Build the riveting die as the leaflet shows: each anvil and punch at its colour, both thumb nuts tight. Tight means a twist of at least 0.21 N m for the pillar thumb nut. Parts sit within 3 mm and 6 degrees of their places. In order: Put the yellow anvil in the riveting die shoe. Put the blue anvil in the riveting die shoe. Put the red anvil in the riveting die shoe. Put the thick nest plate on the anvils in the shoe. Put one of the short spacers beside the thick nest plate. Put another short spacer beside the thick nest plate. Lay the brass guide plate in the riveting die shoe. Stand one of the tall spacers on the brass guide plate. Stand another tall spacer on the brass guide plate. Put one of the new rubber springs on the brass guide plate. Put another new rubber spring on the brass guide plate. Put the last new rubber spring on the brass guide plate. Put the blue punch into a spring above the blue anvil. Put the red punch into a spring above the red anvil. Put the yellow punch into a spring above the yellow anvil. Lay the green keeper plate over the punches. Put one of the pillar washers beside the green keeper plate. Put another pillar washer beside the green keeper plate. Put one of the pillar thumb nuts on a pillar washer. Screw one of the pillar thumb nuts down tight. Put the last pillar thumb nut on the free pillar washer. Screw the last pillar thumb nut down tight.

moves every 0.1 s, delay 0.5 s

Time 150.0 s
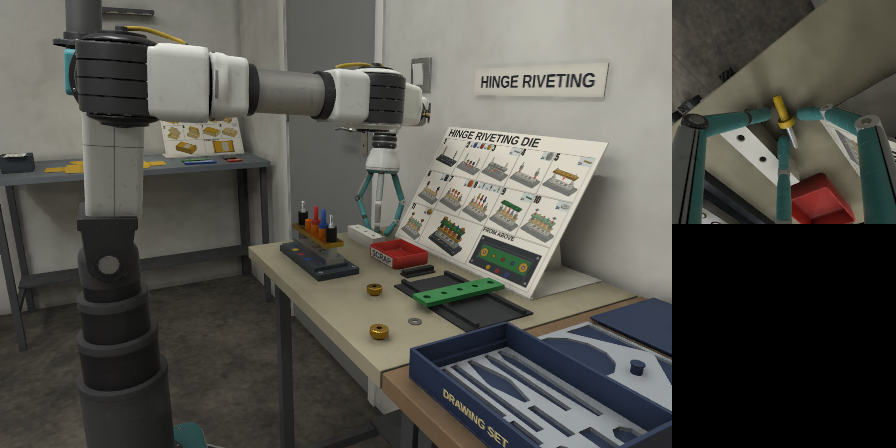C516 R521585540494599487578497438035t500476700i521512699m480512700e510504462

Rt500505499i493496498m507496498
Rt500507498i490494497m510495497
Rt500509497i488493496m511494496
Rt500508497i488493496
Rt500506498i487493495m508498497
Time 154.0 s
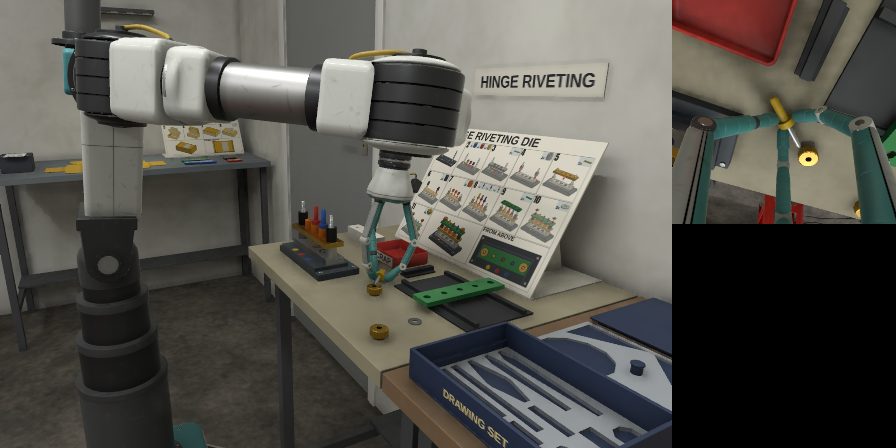C516 R516585468488599492531496405015t500487698i516509699m490504698e515504386

Rt500497501m496502501
hold
hold
Rt500499500
hold
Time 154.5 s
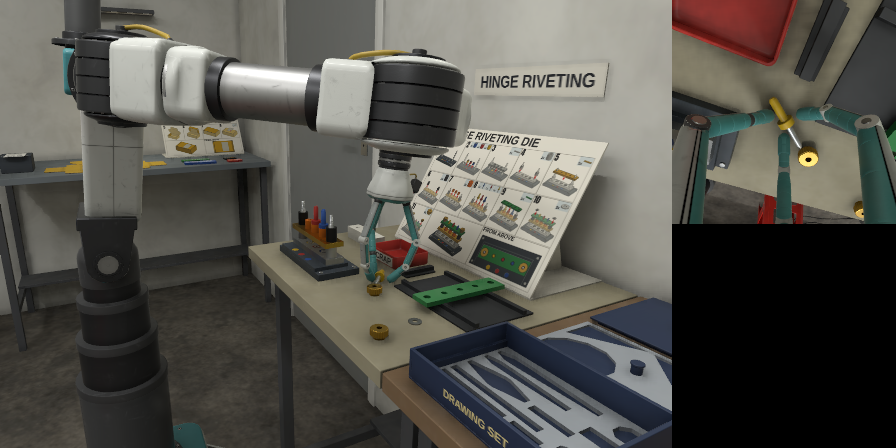C516 R516585468488599492531496405030t500479699i521512699m482510699e515504386

hold
R499496501497499502500
R500492502494499504500t500502500i498499500m501499500
R501487504489497507500t500504499i494497499m505497499
R502483505486497509500t500502500i499499500m501499500
R502482506484496510500
R502483506483496511500e510488547
R502489506482495511500e508486549
R502495506483496511500e506486549
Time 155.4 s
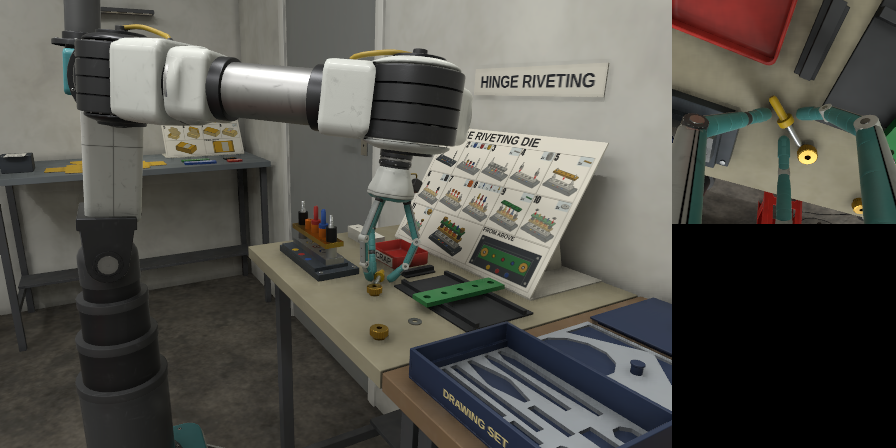C516 R516584468485598488532494405032t500478699i519511700m481511699e516503391

R502501505485496509500e503492543
R501505503489497507500e502497534
R500504501493498505500e501500522
hold
hold
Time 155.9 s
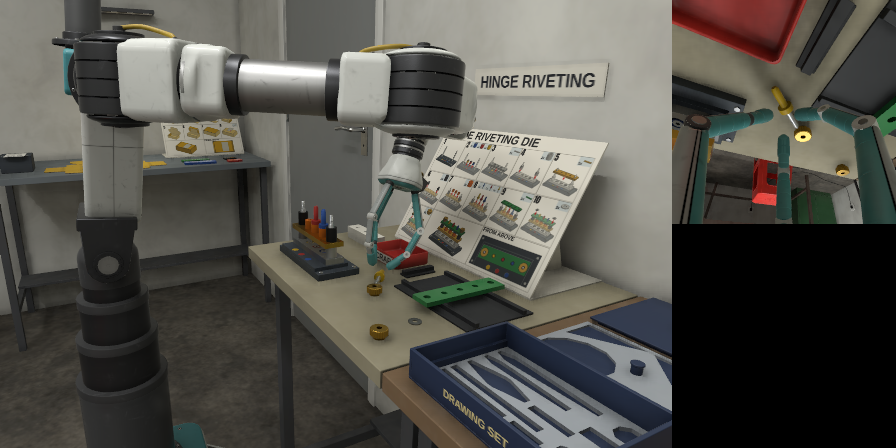C516 R516578469473591468538479410029t500479699i519510700m482510699e520500406

R499499500
hold
hold
R499506501e500499504
R499512501500501499500e500497506
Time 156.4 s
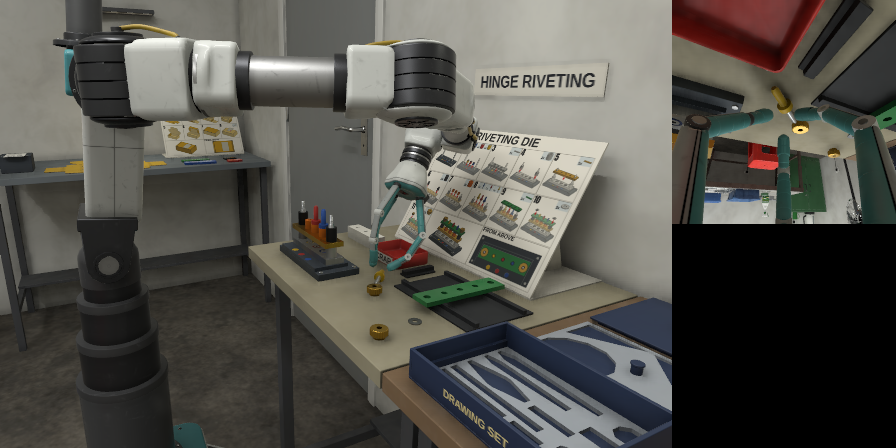C516 R517579469465581453545470416029t500479699i519510700m482510699e521498419

R499516501e500499506
R499515501t500503500i497499500m502499500
R499511501t500505500i495498500m504498500
R499507501t500505500m504498500
Rt500505500i496497500m504498500
Rt500505500i496497500m504498500
